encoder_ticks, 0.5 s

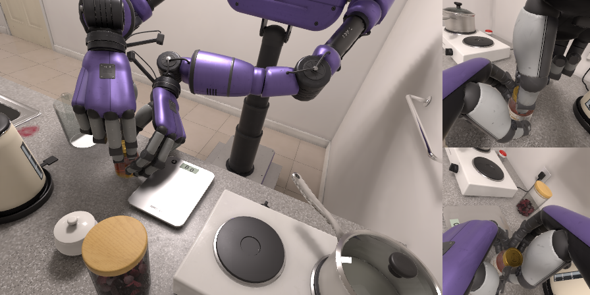R joints 55 25 -47 84 52 -71 2, 895 -168 1016, 0 0 -100, 79 61 0, 50, tips 27 42 217, 41 118 219, 11 119 219, -17 71 113, -37 69 102. L joints 57 -11 -82 64 -4 -92 151, 888 -167 952, 65 -29 -70, -46 -89 -6, 61, tips 26 -37 218, 41 -125 219, 11 -124 219, -17 -75 98, -39 -73 89. Torso joints 604. Camera 1314 234 1489, -74 -22 -63, -40 91 14
2678,2337,1517,3005,2639,1235,2071,50,27,42,217,41,118,219,11,119,219,-17,71,113,-37,69,102,2701,1927,1118,2779,1999,1000,3762,61,26,-37,218,41,-125,219,11,-124,219,-17,-75,98,-39,-73,89,604

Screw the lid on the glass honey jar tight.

2663,2325,1514,3051,2505,1191,2282,35,30,76,209,40,102,215,10,102,213,-18,72,103,-36,71,94,2701,1929,1118,2782,1999,999,3762,46,29,-72,210,40,-110,216,11,-109,215,-18,-75,98,-38,-73,89,604
